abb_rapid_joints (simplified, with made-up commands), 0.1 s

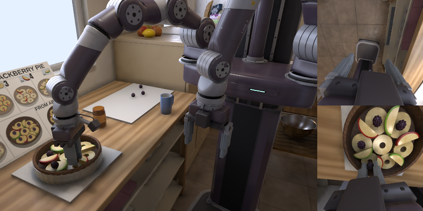R joints 16 60 21 57 -1 41 46, 545 -332 68, -1 -1 -100, -88 -48 1, 21. L joints -33 19 40 98 0 23 33, 350 2 143, 0 0 -100, 0 -100 0, 94. Torso joints 779. Base. Camera 849 201 502, -74 -53 -42, -59 81 0
T_ROB_R: MoveAbsJ [16.1,59.8,21.3,57.4,-0.9,41.5,45.8], v10, fine, tool0;
T_ROB_R: g_MoveTo 20.9;
T_ROB_L: MoveAbsJ [-32.8,19.2,40.3,97.8,0.0,22.6,32.8], v10, fine, tool0;
T_ROB_L: g_MoveTo 94.0;
Set_torso [779.5];
Set_base [0.0,0.0,0.0];

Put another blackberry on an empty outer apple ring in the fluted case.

T_ROB_R: MoveAbsJ [16.2,60.6,21.2,56.9,-0.8,41.4,45.7], v40, fine, tool0;
T_ROB_R: g_MoveTo 35.8;
Set_base [0.0,-0.1,0.0];
